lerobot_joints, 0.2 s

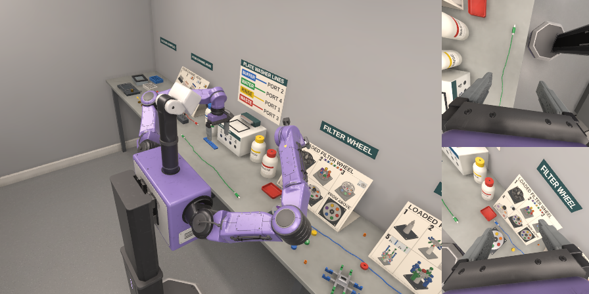R joints 141 55 72 110 79 75 -30, 544 -163 427, 67 28 -68, 72 -48 51, 94. L joints 141 60 63 110 83 117 -81, 432 242 318, 1 -9 -100, -100 -1 -1, 94. Torso joints 781. Base. Camera -309 -800 1108, 49 67 -56, 83 -56 5
{"right_j1.pos": 140.7, "right_j2.pos": 55.4, "right_j3.pos": 71.8, "right_j4.pos": 110.0, "right_j5.pos": 78.7, "right_j6.pos": 74.6, "right_j7.pos": -30.4, "right_grip.pos": 100, "left_j1.pos": 140.7, "left_j2.pos": 59.8, "left_j3.pos": 63.4, "left_j4.pos": 110.3, "left_j5.pos": 82.8, "left_j6.pos": 116.9, "left_j7.pos": -81.5, "left_grip.pos": 100, "t1.pos": 781.1, "forward.pos": 0.0, "left.pos": 0.0, "turn_left.pos": 0.0}

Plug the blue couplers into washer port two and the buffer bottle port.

{"right_j1.pos": 140.4, "right_j2.pos": 56.5, "right_j3.pos": 68.7, "right_j4.pos": 109.1, "right_j5.pos": 83.1, "right_j6.pos": 92.7, "right_j7.pos": -50.8, "right_grip.pos": 100, "left_j1.pos": 140.6, "left_j2.pos": 59.8, "left_j3.pos": 63.4, "left_j4.pos": 110.3, "left_j5.pos": 82.8, "left_j6.pos": 116.8, "left_j7.pos": -81.4, "left_grip.pos": 100, "t1.pos": 781.7, "forward.pos": 0.0, "left.pos": 0.0, "turn_left.pos": 0.0}
